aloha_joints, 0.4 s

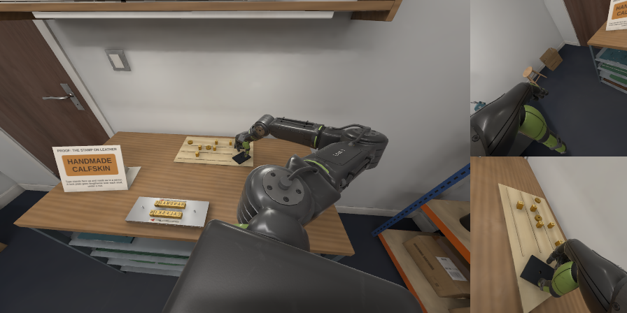R joints 99 129 -110 106 73 -43 14, 216 -641 52, 1 0 -100, 86 -51 1, 21, tips 15 22 125, 15 72 126, 7 44 75, -10 40 66, -21 39 59. L joints 94 84 -47 124 93 -100 39, 348 351 345, 0 0 -100, -100 0 0, 96, tips 15 12 123, 21 -106 124, 4 -106 125, -13 -107 122, -28 -104 102. Torso joints 380. Base. Head -70 42. Camera 47 -79 555, 25 -69 -67, -94 -34 0
[1.642, 1.460, -0.823, 2.161, 1.621, -1.751, 0.684, 1.00, 0.015, 0.012, 0.123, 0.021, -0.106, 0.124, 0.004, -0.106, 0.125, -0.013, -0.107, 0.122, -0.028, -0.104, 0.102, 1.725, 2.255, -1.912, 1.852, 1.266, -0.745, 0.242, 0.22, 0.015, 0.022, 0.125, 0.015, 0.072, 0.126, 0.007, 0.044, 0.075, -0.010, 0.040, 0.066, -0.021, 0.039, 0.059, 0.380, 0.000, 0.000, 0.000, -1.222, 0.738]

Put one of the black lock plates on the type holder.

[1.642, 1.460, -0.823, 2.161, 1.621, -1.751, 0.684, 1.00, 0.015, 0.012, 0.123, 0.021, -0.106, 0.124, 0.004, -0.106, 0.125, -0.013, -0.107, 0.122, -0.028, -0.104, 0.102, 1.733, 2.243, -1.946, 1.818, 1.302, -0.714, 0.206, 0.45, 0.015, 0.007, 0.125, 0.015, 0.087, 0.126, 0.007, 0.044, 0.075, -0.010, 0.040, 0.066, -0.021, 0.039, 0.059, 0.380, 0.000, 0.000, 0.000, -1.222, 0.738]
